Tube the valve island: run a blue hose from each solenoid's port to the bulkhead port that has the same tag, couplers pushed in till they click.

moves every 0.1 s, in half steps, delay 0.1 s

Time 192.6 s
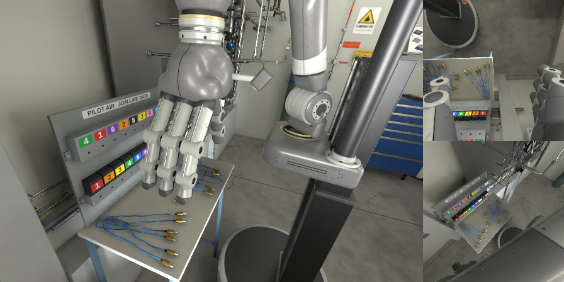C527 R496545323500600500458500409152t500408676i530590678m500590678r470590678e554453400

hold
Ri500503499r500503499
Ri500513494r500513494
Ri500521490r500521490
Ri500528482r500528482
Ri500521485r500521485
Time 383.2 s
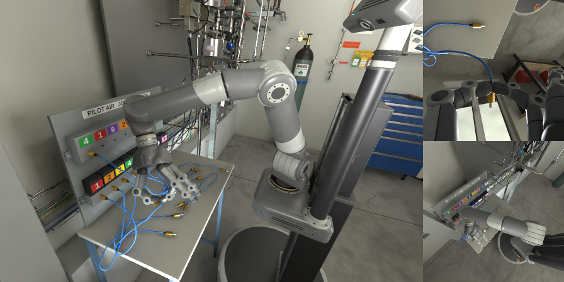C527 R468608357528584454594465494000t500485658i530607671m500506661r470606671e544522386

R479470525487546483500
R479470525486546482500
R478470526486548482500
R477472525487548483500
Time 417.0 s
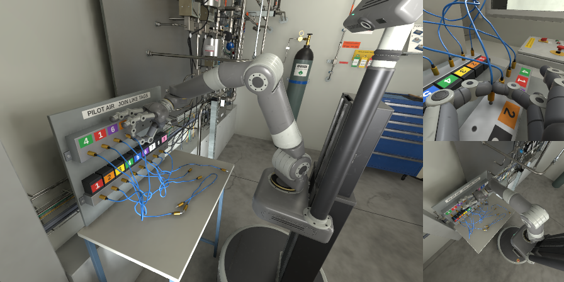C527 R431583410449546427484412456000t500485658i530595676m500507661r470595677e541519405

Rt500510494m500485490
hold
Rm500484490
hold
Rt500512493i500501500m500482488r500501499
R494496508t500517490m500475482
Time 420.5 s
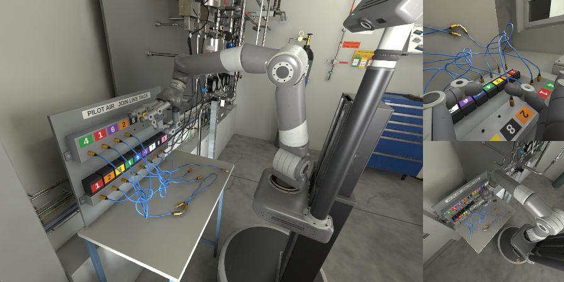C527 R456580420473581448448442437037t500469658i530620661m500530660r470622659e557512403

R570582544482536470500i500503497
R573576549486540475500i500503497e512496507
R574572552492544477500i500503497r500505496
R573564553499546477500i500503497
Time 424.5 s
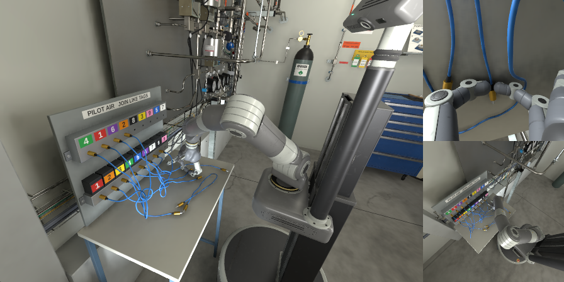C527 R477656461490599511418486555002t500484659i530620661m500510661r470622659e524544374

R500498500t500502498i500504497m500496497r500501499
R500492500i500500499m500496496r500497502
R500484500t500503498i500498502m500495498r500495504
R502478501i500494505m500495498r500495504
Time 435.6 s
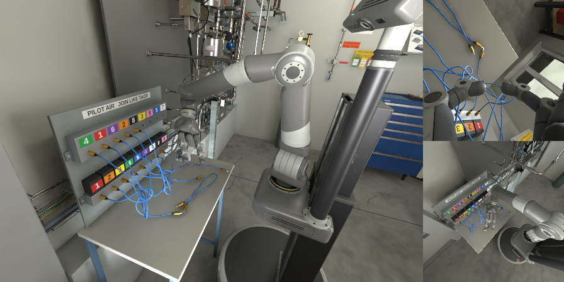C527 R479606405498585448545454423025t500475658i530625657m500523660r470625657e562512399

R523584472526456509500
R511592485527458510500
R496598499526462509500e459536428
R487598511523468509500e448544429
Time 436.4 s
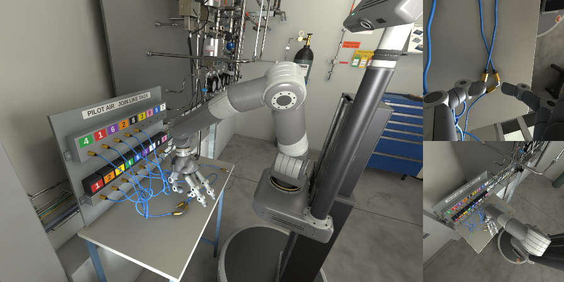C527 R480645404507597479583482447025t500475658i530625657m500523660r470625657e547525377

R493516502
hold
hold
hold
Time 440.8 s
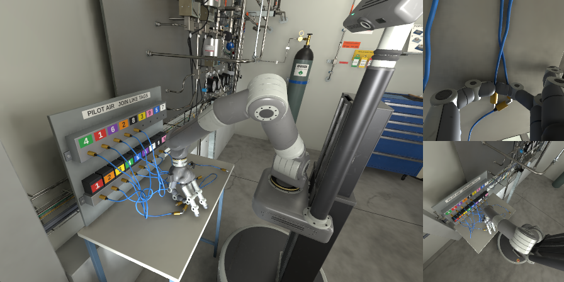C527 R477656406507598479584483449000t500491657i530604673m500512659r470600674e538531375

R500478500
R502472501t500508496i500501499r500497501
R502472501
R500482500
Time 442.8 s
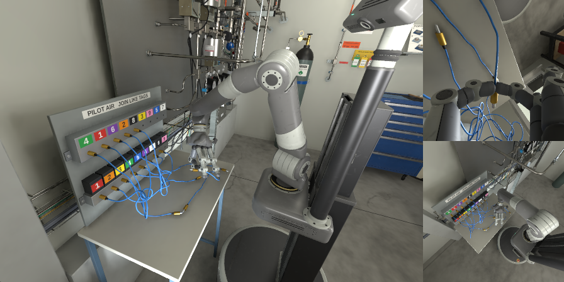C527 R492626428500585447550454427000t500491657i530603674m500513659r470594676e547516401

R479484546469542492500e446520550
R473488547470540490500e442528549
R470492548470536490500e445530559
R468498551467536491500e450530572
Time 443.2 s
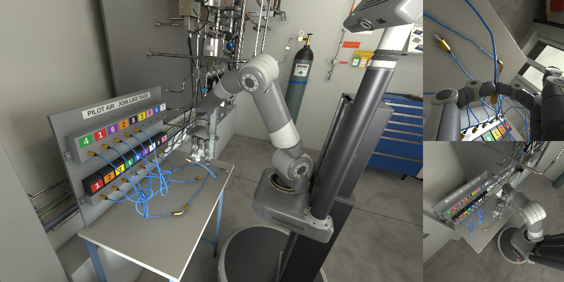C527 R487623437489573433527437427000t500491657i530603674m500513659r470594676e538520410

R465502554466536492500
R463506554466536495500
R461510553465538497500
R461514550466540500500
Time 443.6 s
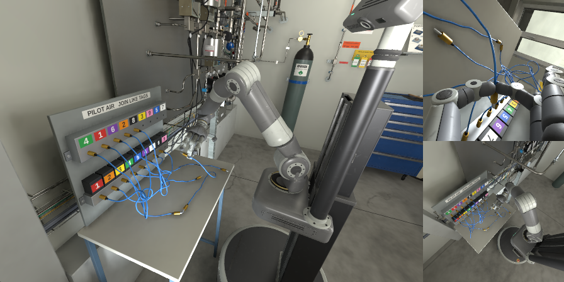C527 R478624449472555421504419442000t500491657i530603674m500513659r470594676e529527427

R461518550469542502500
R455520549472542504500
R447520545475538507500
R443518540480528507500e484534543
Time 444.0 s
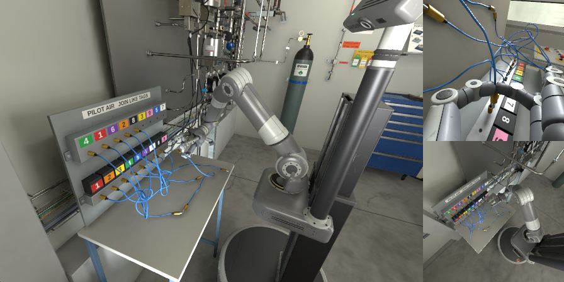C527 R468627460447535423491407464000t500491657i530603674m500513659r470594676e526534443

R444514533486518505500
R453510520492510504500
R466504512
R481502506
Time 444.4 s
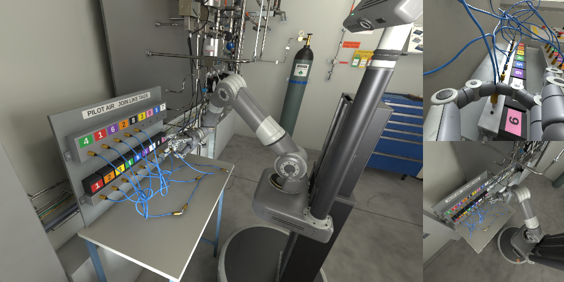C527 R457630466438526426491404474000t500491657i530603674m500513659r470594676e523541452

R493500500500502500500
hold
hold
R495502504
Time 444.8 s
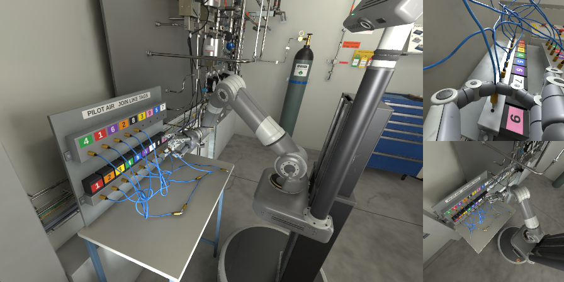C527 R455629467437526427491404474000t500491657i530603674m500513659r470594676e523542452

R487502508
R485502507
R488500503
R489500502
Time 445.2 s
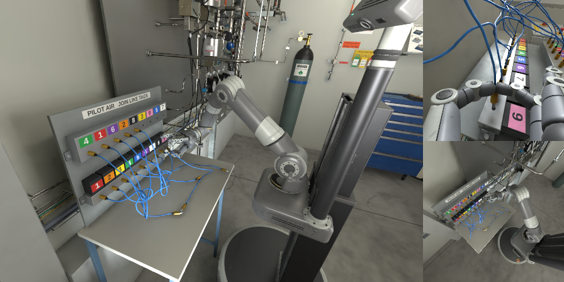C527 R453630468437526427491404474000t500491657i530603674m500513659r470594676e522543453

R490500503
R496498505
R501496508
R505496511
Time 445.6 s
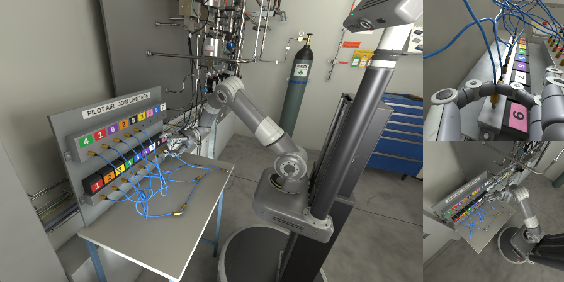C527 R451630469437526427491404474000t500491657i530603674m500513660r470594676e521543454

R508496513
R507494518
R504494518
R499494514
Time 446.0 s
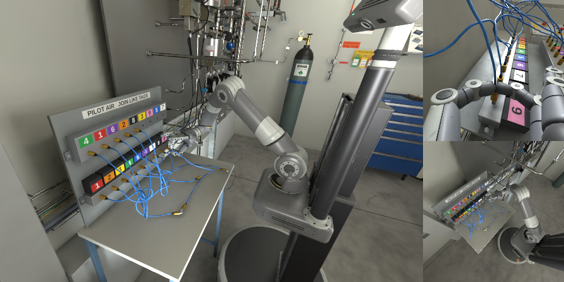C527 R453629471438526426491404474000t500491658i530603674m500513660r470594676e523543455

R499496512
hold
R497498508t500509494m500486492
hold
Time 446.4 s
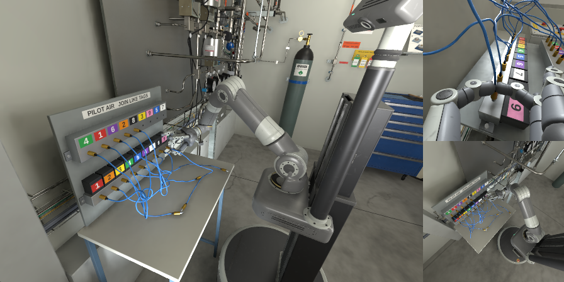C527 R453629472438526426491404474000t500491658i530603674m500513660r470594676e523544456

hold
hold
hold
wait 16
R494496508t500513491i500506496m500479487r500502500
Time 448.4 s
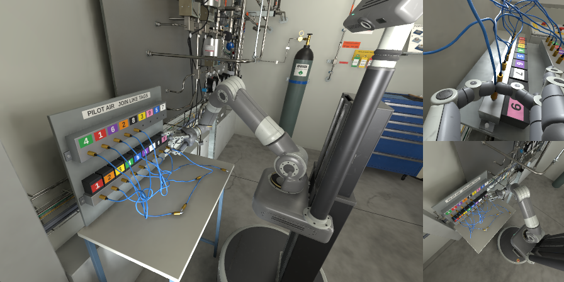C527 R453629472438526426491404474000t500491658i530603674m500513660r470594676e523544456

R492494511t500516489m500475484r500501500
R489494512t500516488i500505497m500475483
R486496509t500517488
R476496509m500475483r500499500
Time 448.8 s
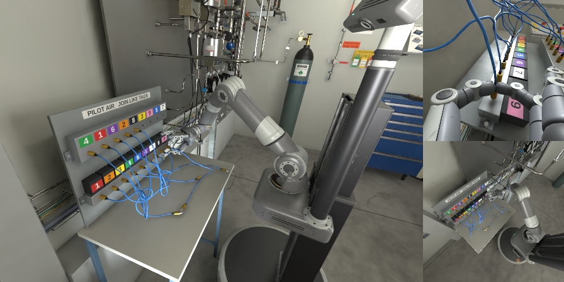C527 R453628473438526426491404474000t500491659i530604673m500513660r470596676e523544456

R469496512502504501500e488510496
R472496512
R479496509
R487496508
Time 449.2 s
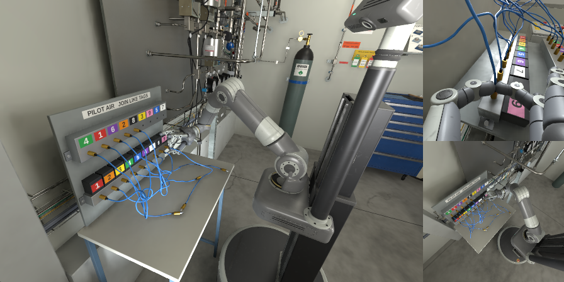C527 R451628473438526426490404474000t500491658i530608671m500513660r470595676e522545456

R495496506
R501496506
R504496505
hold
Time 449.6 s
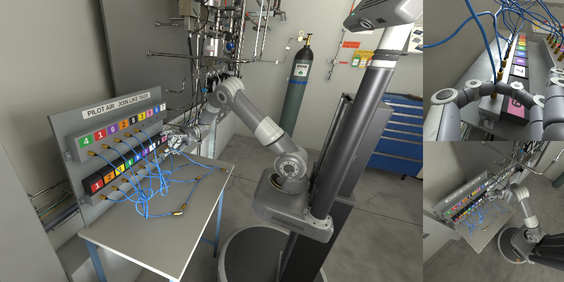C527 R451628473437526427491404474000t500491659i530608671m500512660r470595676e522544456

hold
R500498503t500514489i500502499m500478484r500503499
R500500500t500501495i500505496m500492492r500513493
Rt500485499i500514489m500510498r500521488
Rt500479499i500513490m500516500r500526483
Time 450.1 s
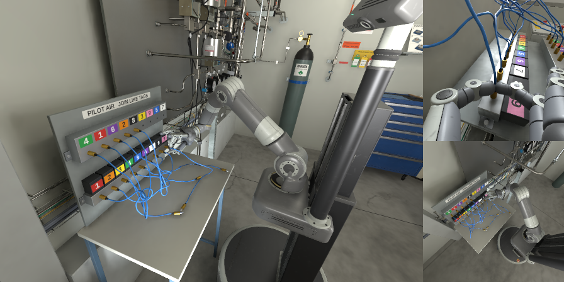C527 R451628473437526427491404474000t500489658i530608670m500512660r470601673e522544456

R516496505500500500500t500477501m500519502
R532492506501498498500t500487501i500507494m500511502r500511491
R554484507508496496500i500505496
R571478508518490493500t500499500i500505496
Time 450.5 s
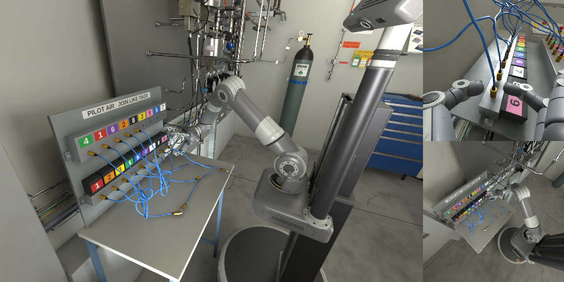C527 R455627474437527427490404473036t500470658i530618663m500529660r470623659e524543456

R582470503528482488500
R584468497535474486500t500501500i500505496e518456441
R578470478534464490500e510464438
R569478464530458497500
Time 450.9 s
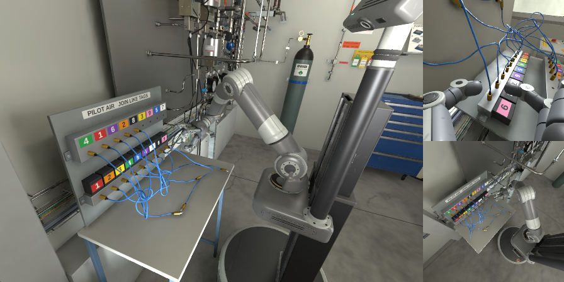C527 R475621474451548427489414451037t500469658i530624658m500529660r470624657e529532444

R559486454525454503500
R553490447520450510500i500502498
R547494443515448513500
R543496442511448515500
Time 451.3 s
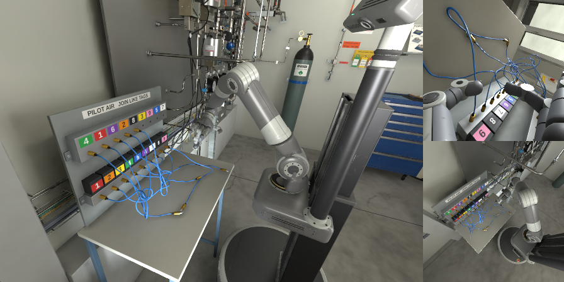C527 R486619465471559425509423436036t500469658i530623659m500529660r470624657e531528436

R535500442509448514500i500503497e496494458
R531502441508448513500e493498455
R524504441507448510500
R520504443507448508500
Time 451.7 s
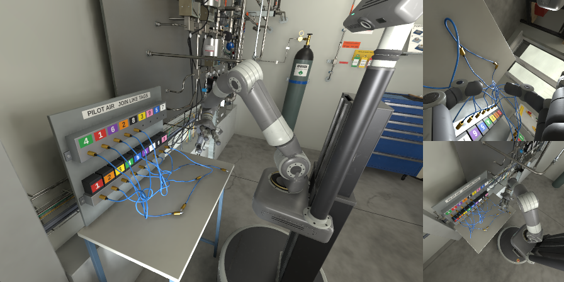C527 R495618453494563423542431440036t500469658i530623659m500529660r470624657e531525427

R516504445507448508500
R516506445509448509500
R513508445509448509500e505498439
R511508444509448509500
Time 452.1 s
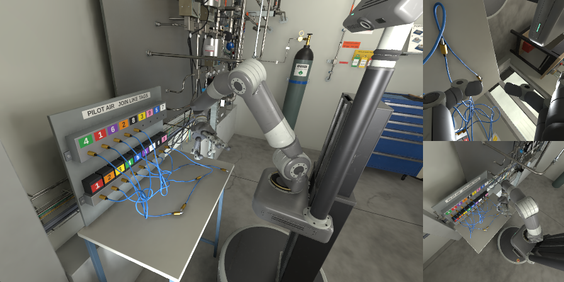C527 R500620440519568429567438458036t500469658i530622659m500529660r470624657e532524416

R509510444509450509500
R509508444510450510500
R506510445510450510500
R506510445509450511500
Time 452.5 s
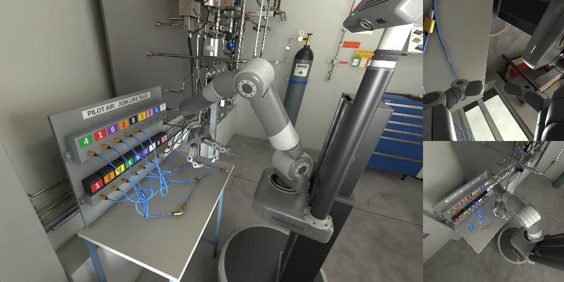C527 R502622428538575446583446484036t500469658i530622659m500529660r470624657e535523403

R506510445511450513500e539488447
R504510444511450513500e544488450
R503512442509450514500e547488460
R502512447507452515500e549488467
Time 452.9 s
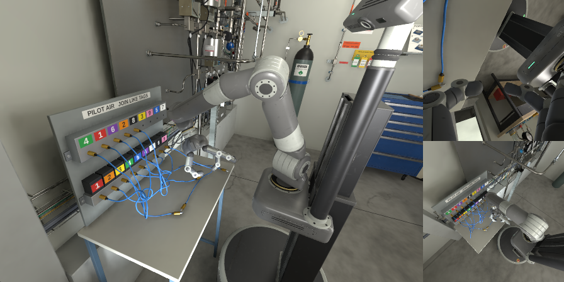C527 R504625417548582469588454514036t500469658i530622659m500529660r470624657e544520392

R501512448507452515500
R498512449507452515500
R492514450505450516500
R490514453503450517500
